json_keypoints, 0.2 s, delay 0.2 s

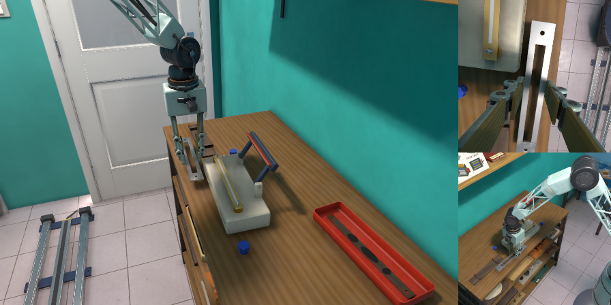R 689 325 56, 0 0 -100, -100 5 0, 40. Camera 540 -580 613, 25 82 -52, 95 -31 -2
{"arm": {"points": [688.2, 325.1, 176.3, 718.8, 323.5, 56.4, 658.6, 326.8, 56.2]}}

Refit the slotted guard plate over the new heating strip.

{"arm": {"points": [693.7, 295.6, 234.6, 720.9, 294.2, 114.5, 666.1, 297.3, 114.6]}}
